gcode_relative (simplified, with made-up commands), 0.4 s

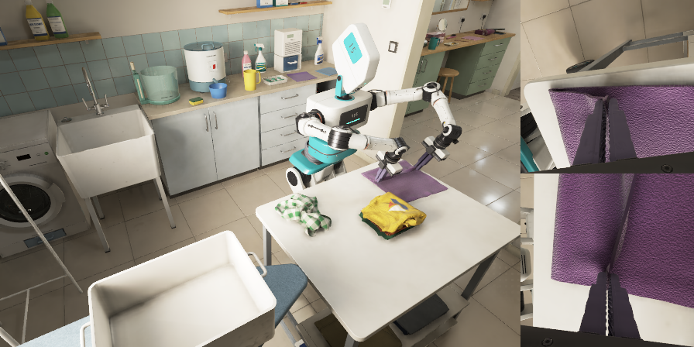R 367 -8 33, -31 17 -94, 92 -19 -34, 4. L 420 246 34, -36 -7 -93, 92 -17 -34, 6. Base. Camera 1058 -1193 952, -68 45 -57, 57 82 -3

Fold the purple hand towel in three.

T1 G91 G1 X0.4 Y-0.1 Z0.9 A0.0 B0.0 C0.0 S29.6
T2 G91 G1 X-0.2 Y-0.2 Z0.8 A0.0 B0.0 C0.0 S26.9
